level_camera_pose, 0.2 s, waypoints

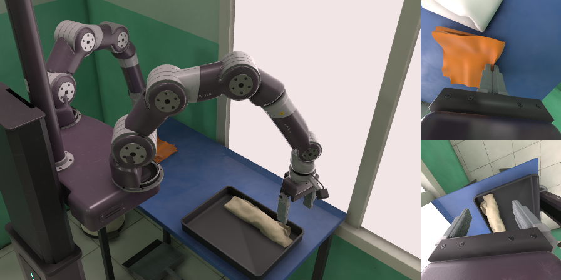R 252 871 897, 0 100 -1, -80 -1 -60, 93. L -235 1025 1432, 10 99 -9, -78 14 62, 5. Base. Camera 1041, 1 58 82, 100 -1 0
R563718474500600499420499440093 L441756608510599491422514562005 B500500500

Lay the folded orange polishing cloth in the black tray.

L442757608510599491423514562004
